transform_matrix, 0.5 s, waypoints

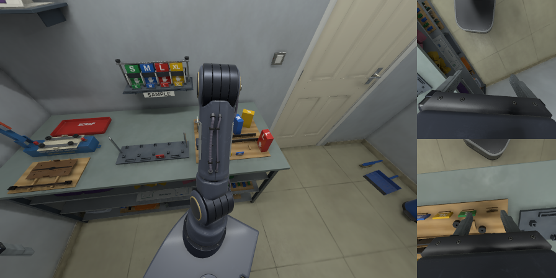R 223 -482 77, 2 -3 -100, 84 54 0, 64. L 409 175 302, 0 0 -100, 0 100 0, 110. Base. Head -63 49. Camera 6 -71 737, 29 -59 -75, -89 -45 0
right matrix: -0.543 0.839 0.024 0.223 0.839 0.544 -0.031 -0.482 -0.039 0.003 -0.999 0.077; gripper: 0.064
left matrix: -1.000 0.000 -0.002 0.409 0.000 1.000 0.000 0.175 0.002 0.000 -1.000 0.302; gripper: 0.110
base: 0.000 0.000 0.000
head: -1.106 0.854

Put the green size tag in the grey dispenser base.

right matrix: -0.544 0.839 0.022 0.183 0.838 0.544 -0.030 -0.526 -0.037 0.002 -0.999 0.067
left matrix: -1.000 0.000 -0.001 0.409 0.000 1.000 0.000 0.175 0.001 0.000 -1.000 0.302
head: -1.104 0.854
